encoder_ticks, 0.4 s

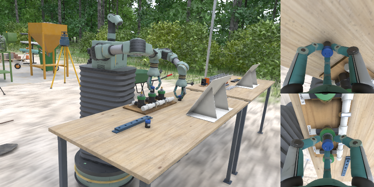R joints 102 21 -104 115 -112 92 -67, 411 -49 137, 0 0 -100, 67 -74 0, 42, tips 0 -29 146, 25 14 146, -25 14 146. L joints 91 32 -110 80 -110 83 -14, 569 214 35, 0 0 -100, 80 -60 0, 25, tips 0 20 146, 18 -10 146, -19 -11 146. Torso joints 347. Base. Camera 922 -1572 484, -36 90 -24, 92 38 6
3208,2289,866,3361,778,3092,1285,42,0,-29,146,25,14,146,-25,14,146,3081,2414,794,2962,799,2997,1891,25,0,20,146,18,-10,146,-19,-11,146,347,0,0,2048

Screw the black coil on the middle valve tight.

3256,2277,805,3360,835,3015,641,29,0,-20,146,17,9,146,-21,12,146,3081,2414,794,2962,799,2997,1891,10,-1,9,141,8,-3,141,-7,-2,140,347,0,0,2048
